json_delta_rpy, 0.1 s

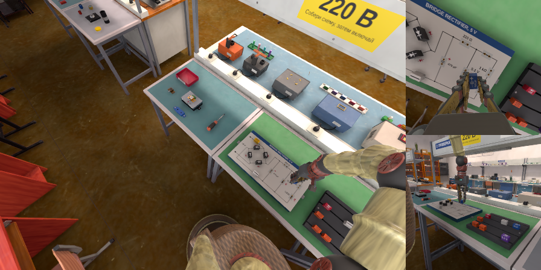R 545 127 114, -1 -1 -100, 63 -77 0, 19. Base. Camera 16 246 1054, 26 37 -89, 82 -57 0

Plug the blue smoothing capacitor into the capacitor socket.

{"arm": {"position": {"x": -5.7, "y": 19.1, "z": 0.4}, "rotation": {"roll": -0.4, "pitch": 0.2, "yaw": -4.2}, "grip": 0.00}}
